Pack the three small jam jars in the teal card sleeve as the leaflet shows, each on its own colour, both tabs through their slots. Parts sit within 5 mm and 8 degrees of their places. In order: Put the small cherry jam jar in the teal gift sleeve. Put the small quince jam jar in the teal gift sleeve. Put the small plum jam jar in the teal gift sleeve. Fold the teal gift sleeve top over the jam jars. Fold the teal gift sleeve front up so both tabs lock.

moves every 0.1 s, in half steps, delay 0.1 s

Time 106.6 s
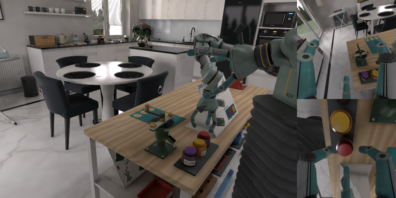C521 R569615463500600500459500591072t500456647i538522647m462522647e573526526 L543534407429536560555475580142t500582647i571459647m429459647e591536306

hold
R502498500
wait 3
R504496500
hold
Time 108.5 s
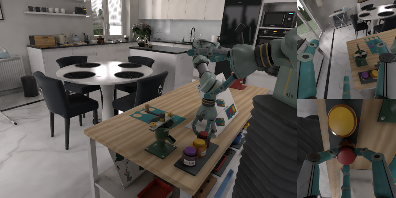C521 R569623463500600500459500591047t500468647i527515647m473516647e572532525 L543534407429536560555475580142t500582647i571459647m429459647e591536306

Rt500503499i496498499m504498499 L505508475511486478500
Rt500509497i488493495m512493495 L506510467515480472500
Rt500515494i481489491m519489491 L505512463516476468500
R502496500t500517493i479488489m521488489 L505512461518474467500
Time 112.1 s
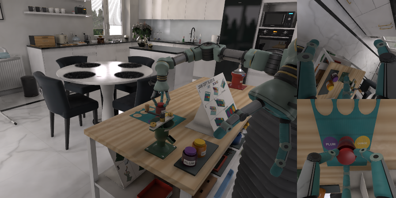C521 R522618541501600500595499531042t500471646i525514646m475514646e589536546 L548561346447584489426448457142t500582647i571459647m429459647e607535293

R502496500
hold
hold
hold
hold
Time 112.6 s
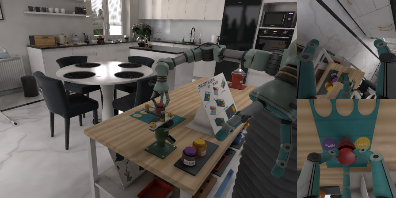C521 R522619542500600500595500531042t500471646i525514646m475515646e589537546 L548561346447584488427448456142t500582647i571459647m429459647e608535292

R504492498 L504496498
L506496497
R504492498
R504494498
hold
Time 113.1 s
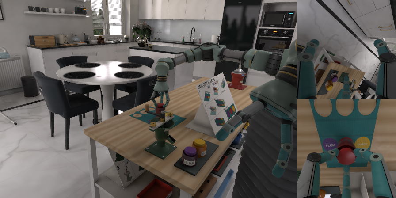C521 R522618541500600500595500531042t500471646i525514646m475515646e589537546 L549560345447584488427448456142t500582647i571459647m429459647e608535292

hold
R504514498
R503530496
R503538496
R504528498
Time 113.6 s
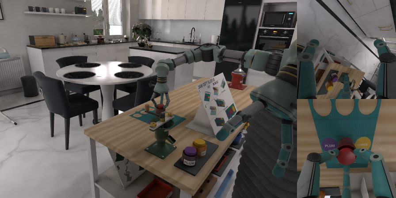C521 R522621541500600500595500531042t500471646i525514646m475515646e589538546 L549560345447584488427448456142t500582647i571459647m429459647e608535292

R504514498
hold
hold
hold
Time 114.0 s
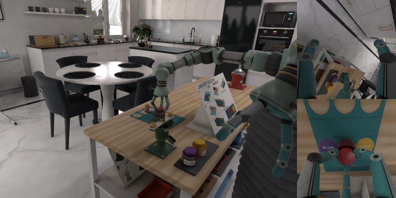C521 R522625541500600500595500531042t500471646i525514646m475515646e588541545 L548560345447584488427448456142t500582647i571459647m429459647e608535292

R502496500
hold
Rt500512496i484491493m515491493
Rt500504499i494497498m505497498
Rt500499500i501500500m499500500
Rt500498500i502501500m498501500
Rt500497500i503501500m498501500
Rt500496500i503502500m497502500
R502498498t500488500i510506500m490506500
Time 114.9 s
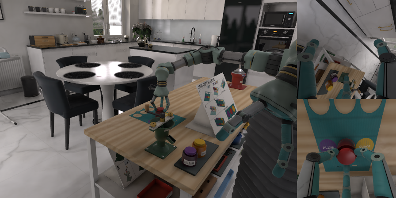C521 R522625541500600500595500531048t500467647i528516647m473516647e588541545 L549560345447584488427448456142t500582647i571459647m429459647e608535292

Ri510506500m489506500
Rt500492500
hold
Ri502501500
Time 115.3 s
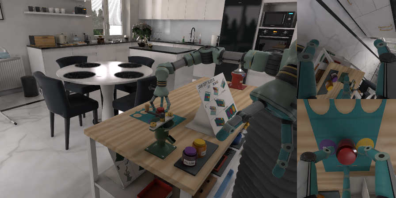C521 R522626541500600500595500531071t500456647i537521647m463522647e588541545 L549560345447584488427448456142t500582647i571459647m429459647e608535292

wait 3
R504492500
R504472500
R505446493e504470501
R514426466501504508500e522452515
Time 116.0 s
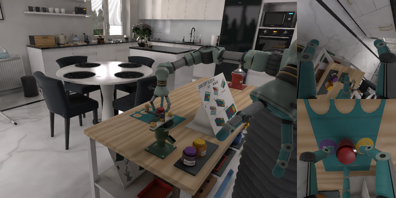C521 R522624541500600500595500531073t500456647i538522647m462522647e588540546 L548560345447584488427448456142t500582647i571459647m429459647e608535292

R528422436500510514500
R541430406501516522500
R549444391499518526500
R550454381500520528500
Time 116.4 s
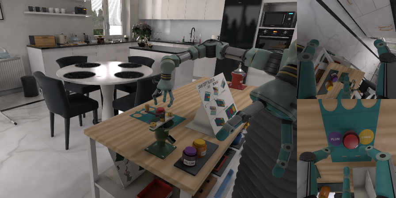C521 R525612531492600501596507526073t500456647i538522647m462522647e595532551 L549560345447584488427448456142t500582647i571459647m429459647e608535292

R551460379498520529500
R549460377496520529500
R551460379494520529500
R553464378493520525500
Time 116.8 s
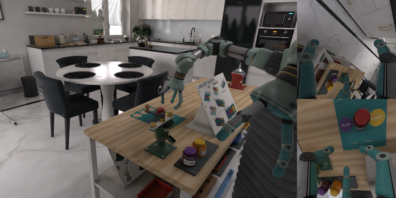C521 R534604510474597502596526514073t500456647i538522647m462522647e600530554 L549560345447584489427448456142t500582647i571459647m429459647e608535292

R555470378492520517500e451482462
R557484378493518507500e430478442
R559496380492518497500
R562512383492518483500
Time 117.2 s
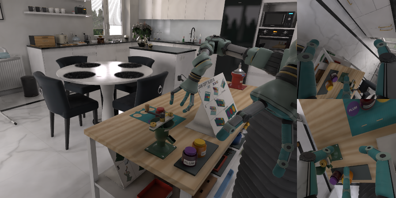C521 R544599485462593502593538500073t500456647i538522647m462522647e589526545 L549560345447584488427448456142t500582647i571459647m429459647e608535292

R563522389492518471500
R563534393493518463500
R560542398493516459500
R544552400495516462500e432542406
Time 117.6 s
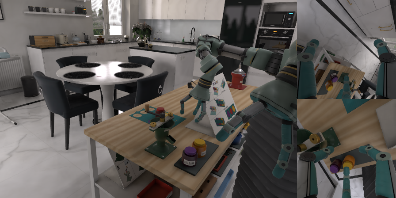C521 R556604464480598502597520487073t500456647i538522647m462522647e574529529 L548560345447584489427448456142t500582647i571459647m429459647e608535292

R524556404496512468500
R506552421497508478500
R497540444496504486500
R496522470497502494500
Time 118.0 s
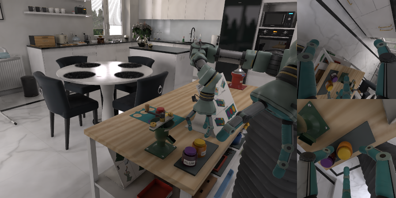C521 R560613449497600501598503480073t500456647i538522647m462522647e567535516 L549561345447584489427448456142t500582647i571459647m429459647e608535292

hold
hold
hold
hold
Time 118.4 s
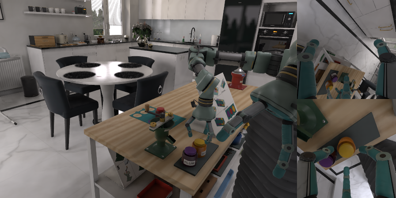C521 R560616445500600500598500479073t500456647i538522647m462522647e565538513 L549560345447584489427448456142t500582647i571459647m429459647e608535292

hold
hold
R500498504
R501500506
hold
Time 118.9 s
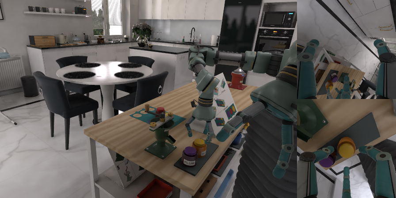C521 R559616445500600500598500479073t500456647i538522647m462522647e565538513 L549561345447584489427448456142t500582647i571459647m429459647e608535292

hold
hold
R502508500t500503500i497498500m503498500
R502518500t500505500i496498500m504497500
R502528502t500505500i496498500m504497500
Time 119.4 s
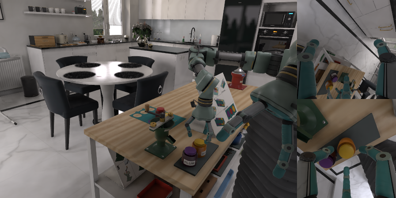C521 R559617446500600500598500479070t500457647i537521647m463522647e565539513 L549560345447584489427448456142t500582647i571459647m429459647e608535292

R500530502t500505500i496498500m504498500
R502526502t500505500i496497500m505498500
R502518502t500505500i496497500m505498500
R502508502500502500500t500505500i496497500m505497500
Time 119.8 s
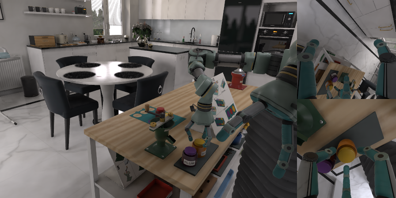C521 R559622446500600500598500479060t500463647i533519647m467519647e565542513 L549560345447584489427448456142t500582647i571459647m429459647e608535292

Rt500505500i495498500m504497500
Rt500505500i495498500m504497500
Rt500505500i495498500m504497500
Rt500505500i496497500m505497500
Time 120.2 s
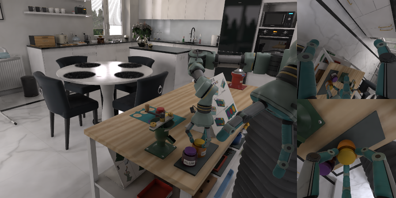C521 R559623446500600500598500479048t500469647i528516647m472516647e565543513 L549560345447584489427448456142t500582647i571459647m429459647e608535292

Rt500500499i499499500m500500499
Rt500506498i492495497m508495497
R502496502t500513495i484491493m516491493
R502486502t500518493i479488490m522487490
R502470502
